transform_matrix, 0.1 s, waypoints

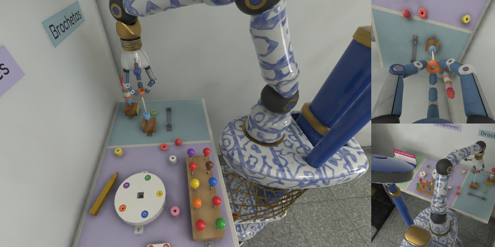R 527 -96 212, 1 0 -100, 96 -29 1, 28, tips 0 -22 146, 20 11 147, -18 10 146. Base. Camera 398 449 576, -5 -70 -71, -100 6 0
matrix: 0.291 0.957 0.007 0.527 0.957 -0.291 0.002 -0.096 0.004 0.007 -1.000 0.212; gripper: 0.028; thumb: 0.000 -0.022 0.146; index: 0.020 0.011 0.147; middle: -0.018 0.010 0.146
base: 0.000 0.000 0.000

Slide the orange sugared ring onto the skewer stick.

matrix: 0.277 0.961 0.004 0.528 0.961 -0.277 0.000 -0.095 0.002 0.004 -1.000 0.199; gripper: 0.014; thumb: 0.000 -0.018 0.145; index: 0.014 0.006 0.144; middle: -0.013 0.007 0.144
